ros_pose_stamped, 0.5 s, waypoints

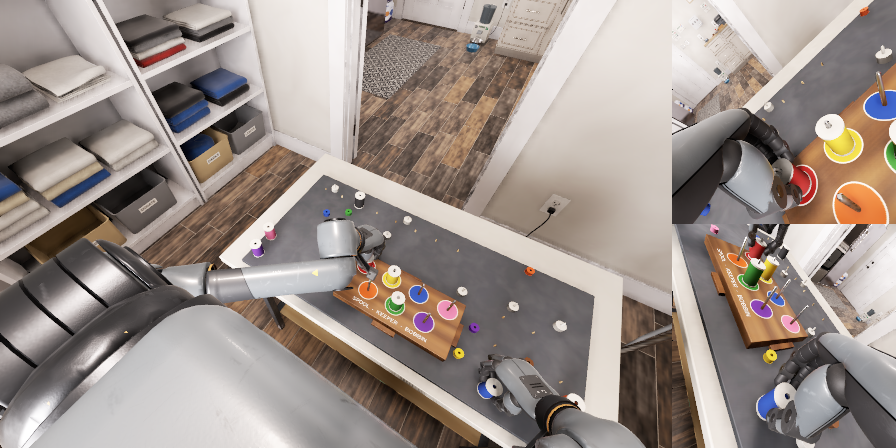R 360 -174 63, 0 0 -100, 78 62 0, 26, tips 17 26 123, 25 68 125, 6 68 124, -13 41 62. L 475 182 75, 1 0 -100, -99 13 -1, 25, tips 17 -25 124, 25 -67 125, 6 -67 125, -14 -42 56. Camera 112 41 723, 50 34 -80, 55 -83 0
right_pose: {position: {x: 0.3601, y: -0.1743, z: 0.0630}, orientation: {x: -0.434, y: -0.901, z: 0.001, w: 0.001}}
right_gripper: {position: 0.0256}
right_thumb: {thumb_x: 0.0168, thumb_y: 0.0260, thumb_z: 0.1234}
right_index: {index_x: 0.0254, index_y: 0.0678, index_z: 0.1245}
right_middle: {middle_x: 0.0056, middle_y: 0.0683, middle_z: 0.1241}
right_ring: {ring_x: -0.0133, ring_y: 0.0407, ring_z: 0.0617}
left_pose: {position: {x: 0.4752, y: 0.1815, z: 0.0754}, orientation: {x: -0.659, y: 0.753, z: -0.004, w: 0.001}}
left_gripper: {position: 0.0252}
left_thumb: {thumb_x: 0.0169, thumb_y: -0.0254, thumb_z: 0.1238}
left_index: {index_x: 0.0253, index_y: -0.0668, index_z: 0.1249}
left_middle: {middle_x: 0.0056, middle_y: -0.0675, middle_z: 0.1245}
left_ring: {ring_x: -0.0135, ring_y: -0.0424, ring_z: 0.0563}

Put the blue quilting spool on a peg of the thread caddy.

right_pose: {position: {x: 0.3928, y: -0.1154, z: 0.1204}, orientation: {x: -0.434, y: -0.901, z: 0.001, w: 0.001}}
right_gripper: {position: 0.0102}
right_thumb: {thumb_x: 0.0176, thumb_y: 0.0338, thumb_z: 0.1215}
right_index: {index_x: 0.0255, index_y: 0.0636, index_z: 0.1238}
right_middle: {middle_x: 0.0056, middle_y: 0.0648, middle_z: 0.1232}
right_ring: {ring_x: -0.0133, ring_y: 0.0417, ring_z: 0.0569}
left_pose: {position: {x: 0.4753, y: 0.1822, z: 0.0770}, orientation: {x: -0.663, y: 0.748, z: -0.003, w: 0.001}}
left_gripper: {position: 0.0365}
left_thumb: {thumb_x: 0.0169, thumb_y: -0.0182, thumb_z: 0.1238}
left_index: {index_x: 0.0265, index_y: -0.0743, index_z: 0.1247}
left_middle: {middle_x: 0.0056, middle_y: -0.0743, middle_z: 0.1247}
left_ring: {ring_x: -0.0135, ring_y: -0.0414, ring_z: 0.0583}
